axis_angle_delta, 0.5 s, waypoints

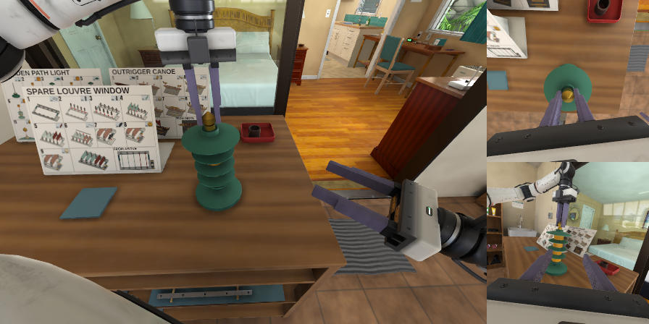R 440 -38 199, 27 96 0, 96 -27 0, 77. L 466 242 270, 0 0 -100, 55 -84 0, 29. Base. Head 21 42. Camera 149 31 466, 69 27 -67, 37 -93 0

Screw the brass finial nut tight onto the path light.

right position: 0.0 0.0 0.0
left position: -0.1 -0.1 0.0; rotation: 0.00 0.00 -1.00 55.6; gripper: 4.2
base: 0.0 0.0 0.0
head: -0.1 0.0
